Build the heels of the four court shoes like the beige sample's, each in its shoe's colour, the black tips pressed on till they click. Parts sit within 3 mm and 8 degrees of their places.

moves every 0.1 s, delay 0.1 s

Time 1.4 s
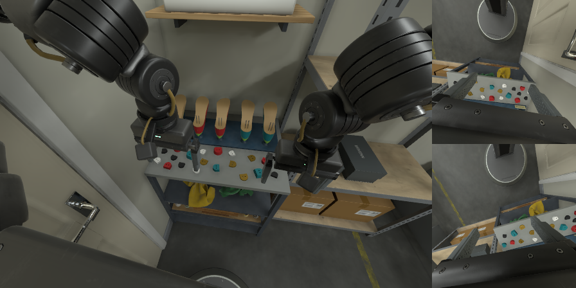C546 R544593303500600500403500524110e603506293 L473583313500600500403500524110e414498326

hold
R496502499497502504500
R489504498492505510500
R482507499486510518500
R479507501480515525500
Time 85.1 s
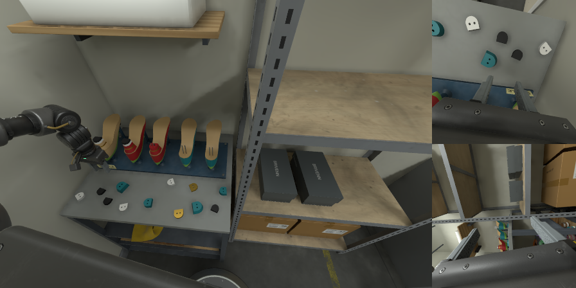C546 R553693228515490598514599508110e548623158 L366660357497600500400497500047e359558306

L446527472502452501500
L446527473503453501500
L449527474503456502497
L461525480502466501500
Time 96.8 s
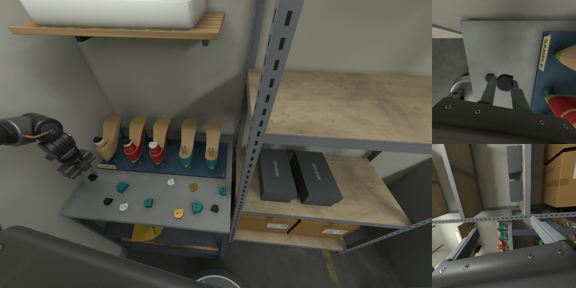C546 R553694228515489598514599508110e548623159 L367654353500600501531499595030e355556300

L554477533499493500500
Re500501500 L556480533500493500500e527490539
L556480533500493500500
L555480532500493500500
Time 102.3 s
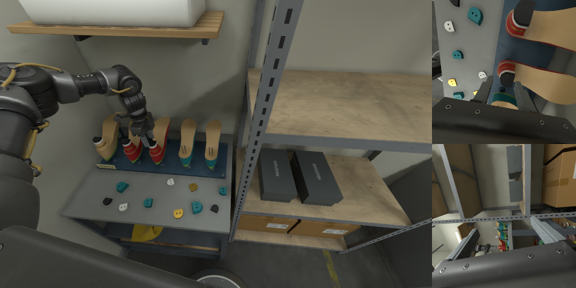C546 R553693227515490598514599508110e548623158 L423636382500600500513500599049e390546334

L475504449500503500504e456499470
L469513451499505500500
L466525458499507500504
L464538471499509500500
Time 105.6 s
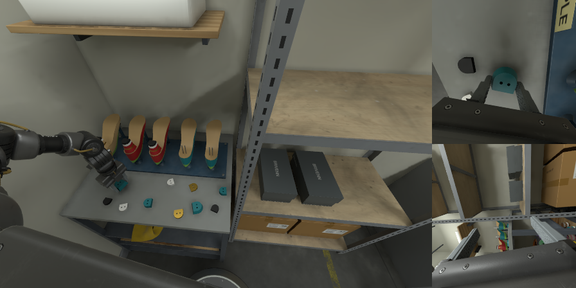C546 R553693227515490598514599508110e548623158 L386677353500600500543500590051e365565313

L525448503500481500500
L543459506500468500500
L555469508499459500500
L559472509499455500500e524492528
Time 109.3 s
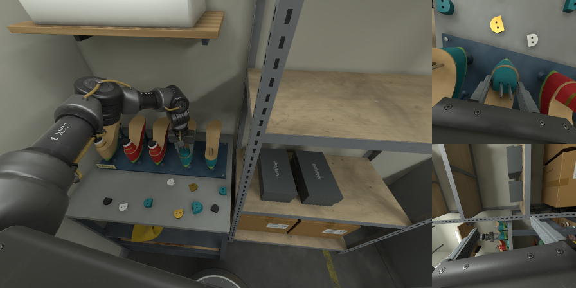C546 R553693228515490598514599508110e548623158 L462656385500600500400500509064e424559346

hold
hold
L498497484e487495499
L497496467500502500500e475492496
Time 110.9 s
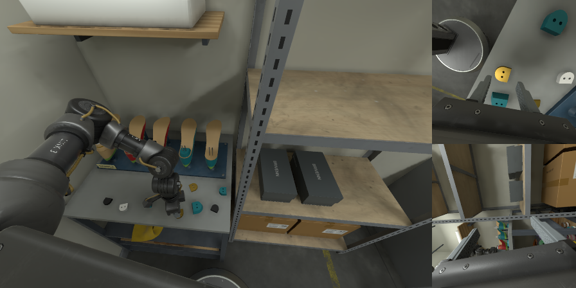C546 R553693228515490598514599508110e548623159 L458678321500600500483500598053e411573341

hold
hold
hold
L500510501
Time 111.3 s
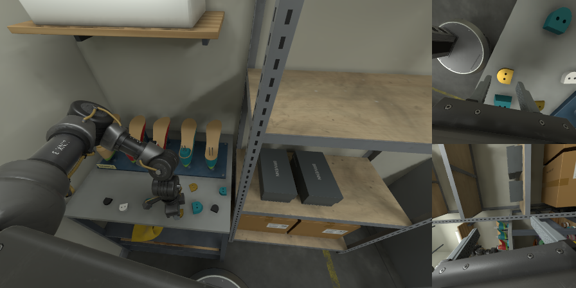C546 R553693228515490598514599508110e548623159 L458678321500600500483500599053e411574341

L500520501
L500525500
L500520501500500499482
L500512500
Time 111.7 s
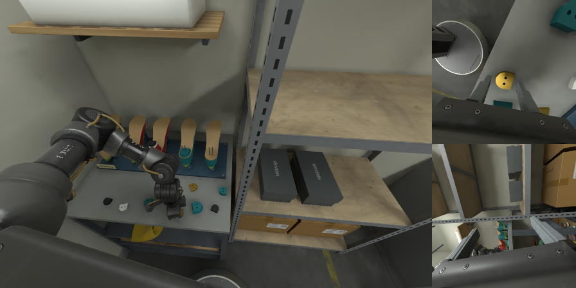C546 R553693228515490598514599508110e548623159 L458686321500600500483500599051e412580339

L500505500
hold
hold
L500502500500500500496
hold
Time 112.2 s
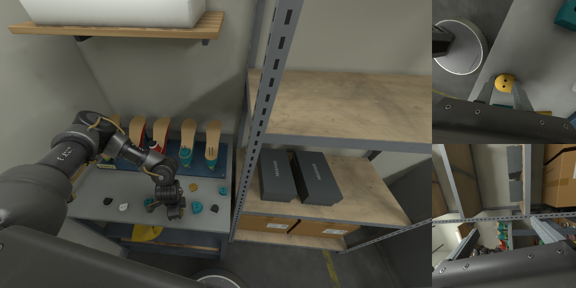C546 R553693228515490598514599508110e548623159 L458687321500600500483500599038e411580339

hold
L500487500
L500471500e500477507
L501452502500501500500
L500443506
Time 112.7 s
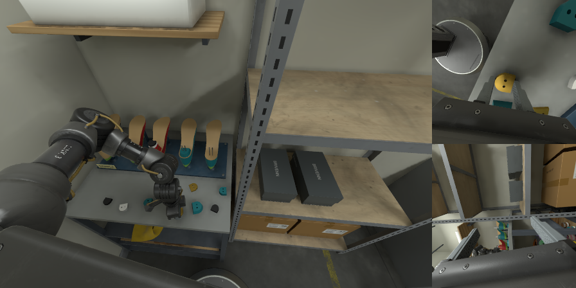C546 R553693227515490598514599508110e548623158 L458679321501600500483500599038e411573341

L501443521500504501500
L501450537500507501500
L502456547499509501500e495456502
L502458552500509500500e496460499
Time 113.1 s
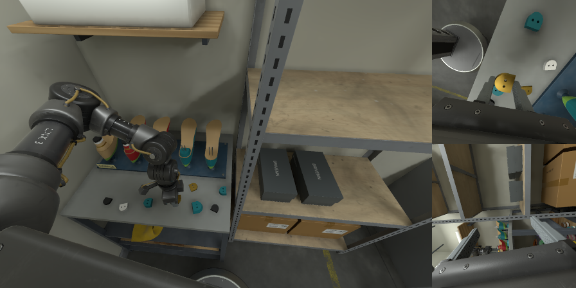C546 R553693228515490598514599508110e548623159 L459658331500600500490500600038e408555343

L502459553500509500500e496465498
L502461552500509500500e499470498
L502468554500508500500e506476500
L504476559501507500500e515482503
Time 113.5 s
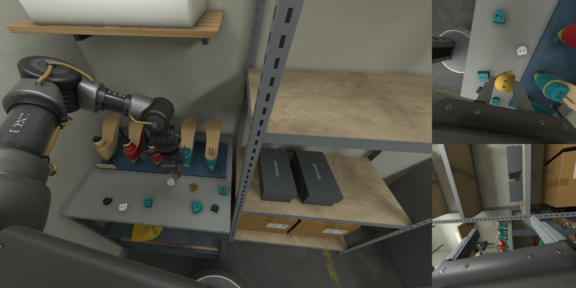C546 R553693228515490598514599508110e548622158 L460642351500600500503500600038e408542342

L504489562e523492506
L505497562501503500500
L504502552
L502503537
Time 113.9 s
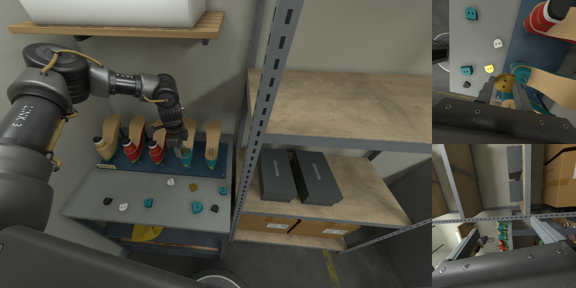C546 R553693228515490598514599508110e548623158 L462638375501600500509500600038e418541344

L501502520
hold
L500501500500501500500
hold
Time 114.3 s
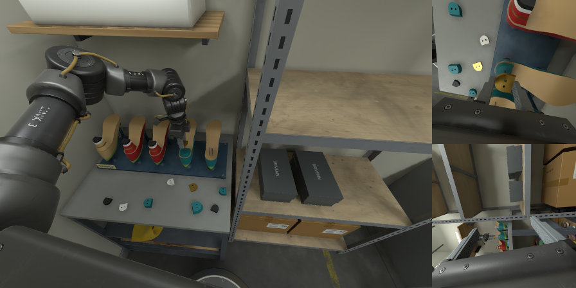C546 R553693228515490598514599508110e548623159 L462639383500600500509500600038e421542345

hold
hold
L500502500
L500505500500499500500
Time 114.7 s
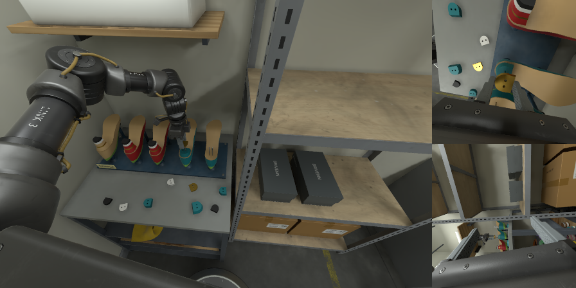C546 R553693228515490598514599508110e548623159 L462639383501600500510500600038e421543345

L500508500
L500511500
L500515500
L500519500
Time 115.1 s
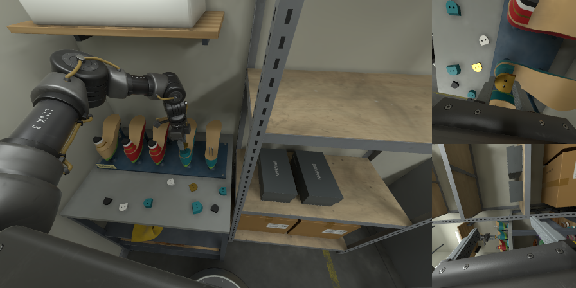C546 R553693228515490598514599508110e548623159 L462643383500600500509500600038e422546346

L500521500
L500518500
L500511500
hold
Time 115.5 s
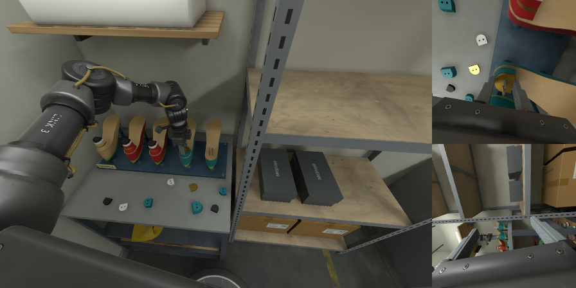C546 R553693228515490598514599508110e548623158 L462650382500600500509500600038e423550346

hold
L500501500500500500513
hold
hold
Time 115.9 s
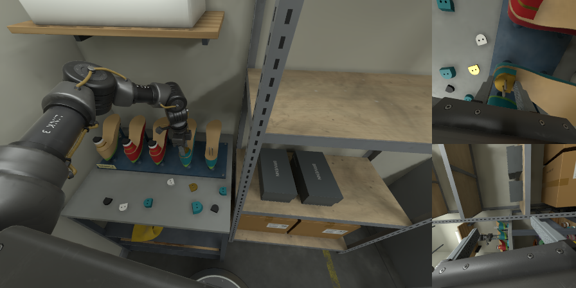C546 R553693228515490598514599508110e548623159 L462651383500600500509500600051e423551346

hold
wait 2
L500485500
L500471500
L501463500e495473497
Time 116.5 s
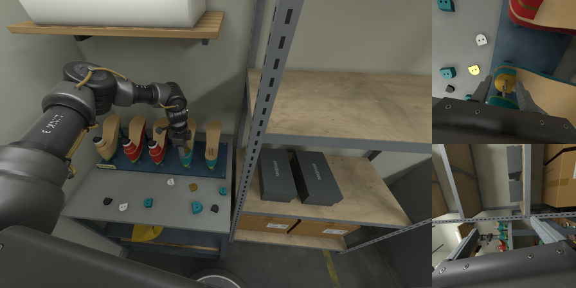C546 R553693227515490598514599508110e548623158 L462647383501600500509500600051e422547345

L500468497500501500500
L498480484500504501500
L495494470500509501500
L487507455500517500500
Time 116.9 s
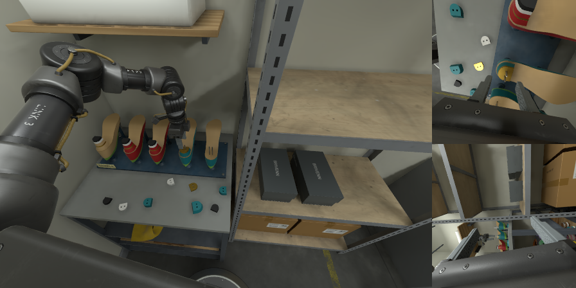C546 R553692228515490598514599508110e548622158 L461636379500600500513500599051e417539344

L479516448500525500500
L469526450499532500500
L463534456499536500500
L460539462499538500500e461526486
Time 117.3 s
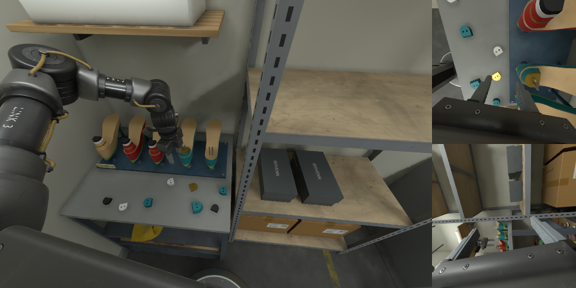C546 R553692228515490598514599508110e548622158 L452643360500600500547500588051e402543340

L459541464500538500500e457535482
L458541464500538500500e458534478
L458541464500538500500e461531476
L460539465500538500500e464529474
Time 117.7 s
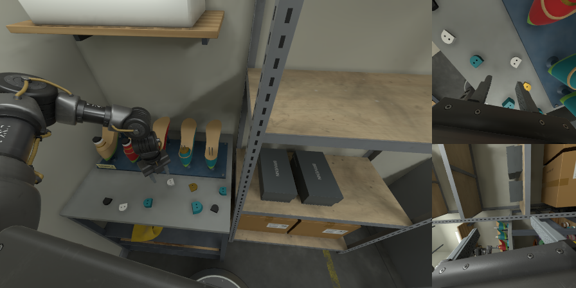C546 R553693228515490598514599508110e548623158 L436660346500600500584500554051e386556332

L461539466500537500500e466531471
L470534474500528500500e475524477
L481527485500518500500e487518486
L492517494e496510495
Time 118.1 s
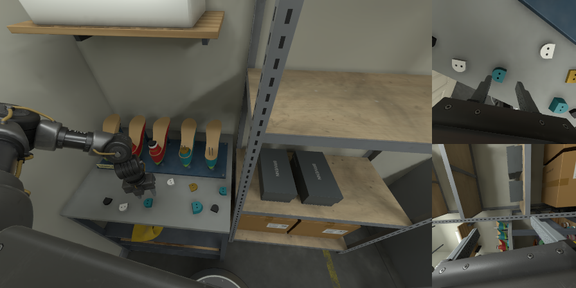C546 R553693228515490598514599508110e548623159 L423675334500600500599500513051e376566324

L498507498500503500500
hold
hold
hold
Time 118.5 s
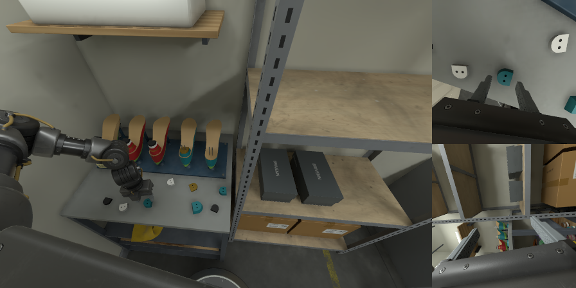C546 R553693228515490598514599508110e548623158 L421677333500600500600500508051e375567323

L501510500500501500500
L501520500
L501524500500501500500
L500520500500501500483
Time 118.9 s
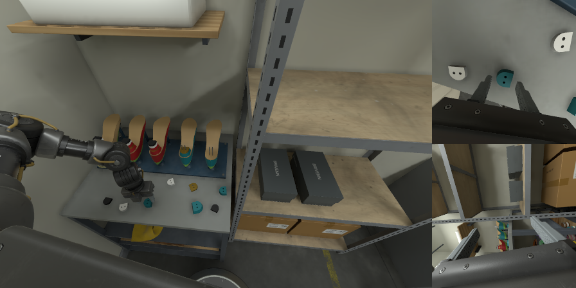C546 R553693228515490598514599508110e548623158 L421682333500600500600500507051e377571324

L500513500
hold
hold
hold
